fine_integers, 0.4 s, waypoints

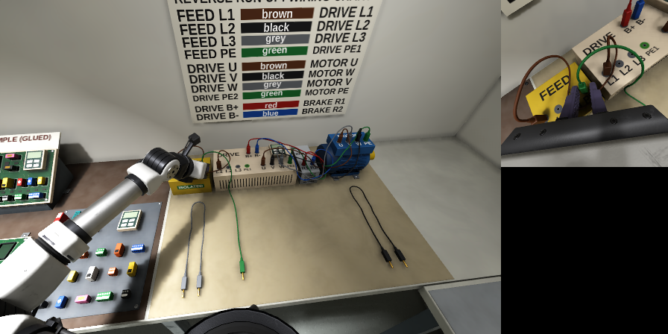R 803 99 93, 65 -29 -70, -41 -91 -1, 20. Base. Head -6 43. Camera 252 -8 608, 72 -7 -69, -10 -100 0
80292,9917,9334,27001,-5896,11395,2029,0,0,0,-988,7586

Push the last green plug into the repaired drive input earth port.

76551,10972,12735,27398,-5684,10833,2029,1,3,3,-992,7585
